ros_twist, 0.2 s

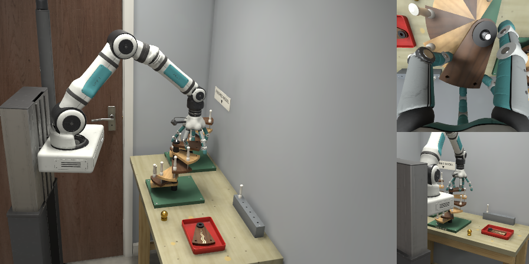R 576 216 254, 1 1 -100, 65 76 1, 77, tips 0 -43 146, 93 -31 144, 29 40 146, -27 38 146, -89 -29 145. Base. Camera 409 -1472 1017, 10 92 -38, 99 -8 7

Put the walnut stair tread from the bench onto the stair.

twist: {linear: {x: 0.000, y: 0.002, z: -0.002}, angular: {x: 0.00, y: 0.00, z: 0.00}}
gripper: {position: 0.062}
thumb: {thumb_x: 0.000, thumb_y: -0.045, thumb_z: 0.021}
index: {index_x: 0.000, index_y: 0.000, index_z: 0.000}
middle: {middle_x: 0.029, middle_y: 0.040, middle_z: 0.015}
ring: {ring_x: -0.030, ring_y: 0.030, ring_z: 0.015}
little: {little_x: 0.000, little_y: 0.000, little_z: 0.000}
cmd_vel: {linear: {x: 0.000, y: 0.000}, angular: {z: 0.00}}
